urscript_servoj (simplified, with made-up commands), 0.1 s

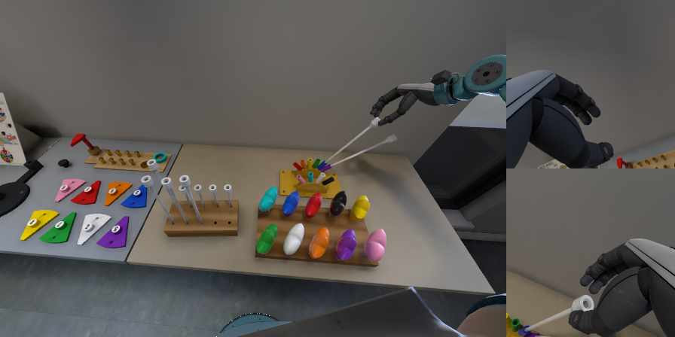R joints 87 83 -82 83 103 -46 22, 525 -498 303, 15 45 -88, 95 -31 1, 34, tips 15 22 124, 24 71 126, 7 71 126. L joints 114 44 -44 90 63 -105 32, 508 300 656, 35 0 -94, -94 0 -35, 36, tips 15 -21 124, 24 -72 125, 7 -72 125. Torso joints 369. Base. Head -13 48. Camera 125 -18 624, 65 -15 -74, -23 -97 0
right: servoj([1.5246, 1.4506, -1.4336, 1.4520, 1.7933, -0.8104, 0.3816])
right: rq_move(165)
right: set_thumb([0.015, 0.022, 0.124])
right: set_index([0.024, 0.071, 0.126])
right: set_middle([0.007, 0.071, 0.126])
left: servoj([1.9849, 0.7694, -0.7747, 1.5765, 1.0940, -1.8376, 0.5560])
left: rq_move(160)
left: set_thumb([0.015, -0.021, 0.124])
left: set_index([0.024, -0.072, 0.125])
left: set_middle([0.007, -0.072, 0.125])
set_torso([0.369])
set_base([0.000, 0.000, 0.0000])
set_head([-0.2275, 0.8364])

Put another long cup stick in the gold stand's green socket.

right: servoj([1.5649, 1.4593, -1.3987, 1.4756, 1.7554, -0.8832, 0.4225])
right: rq_move(166)
right: set_thumb([0.015, 0.023, 0.124])
right: set_index([0.024, 0.072, 0.126])
left: rq_move(161)
left: set_thumb([0.015, -0.022, 0.124])
left: set_middle([0.006, -0.072, 0.125])
set_base([0.000, 0.000, -0.0001])
